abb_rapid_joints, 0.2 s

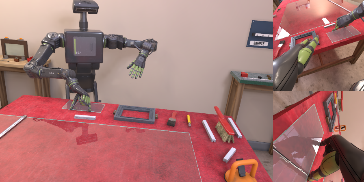R joints 57 27 -64 86 39 -50 -22, 624 -75 10, 54 -23 -81, 39 92 0, 65, tips 13 -7 124, 14 101 125, 6 44 74, -10 40 66, -22 40 59. L joints 61 82 -56 115 104 -56 16, 422 275 152, -15 -39 -91, -94 34 1, 29, tips 55 -104 75, 27 -143 97, 5 -153 102, -18 -145 97, -40 -124 84. Torso joints 350. Base. Camera 1867 -165 593, -89 30 -35, 30 95 7
T_ROB_R: MoveAbsJ [56.9,27.0,-64.1,85.9,39.0,-50.2,-22.2], vmax, fine, tool0;
T_ROB_R: g_MoveTo 64.8;
T_ROB_R: Set_thumb [12.8,-7.4,124.2];
T_ROB_R: Set_index [14.0,101.4,125.0];
T_ROB_R: Set_middle [6.3,43.6,73.9];
T_ROB_R: Set_ring [-10.0,40.0,65.9];
T_ROB_R: Set_little [-22.0,39.7,58.7];
T_ROB_L: MoveAbsJ [61.5,82.4,-55.6,114.5,104.4,-56.3,15.6], vmax, fine, tool0;
T_ROB_L: g_MoveTo 29.3;
T_ROB_L: Set_thumb [55.3,-103.9,74.7];
T_ROB_L: Set_index [27.1,-143.2,96.9];
T_ROB_L: Set_middle [4.7,-153.2,101.7];
T_ROB_L: Set_ring [-17.7,-144.9,97.4];
T_ROB_L: Set_little [-39.9,-124.3,83.8];
Set_torso [349.9];
Set_base [0.0,0.0,0.0];

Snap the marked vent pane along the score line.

T_ROB_R: MoveAbsJ [55.1,27.7,-64.1,91.3,35.6,-53.1,-18.2], vmax, fine, tool0;
T_ROB_R: g_MoveTo 64.4;
T_ROB_R: Set_thumb [16.3,-7.0,124.2];
T_ROB_R: Set_index [15.7,100.8,125.0];
T_ROB_R: Set_middle [6.3,43.6,74.0];
T_ROB_R: Set_ring [-10.0,40.0,66.0];
T_ROB_R: Set_little [-21.8,39.7,58.8];
T_ROB_L: Set_thumb [55.4,-104.3,75.0];
T_ROB_L: Set_index [26.9,-143.8,96.5];
T_ROB_L: Set_ring [-18.2,-145.3,97.6];
T_ROB_L: Set_little [-39.7,-124.4,84.1];
Set_base [0.1,0.1,0.0];
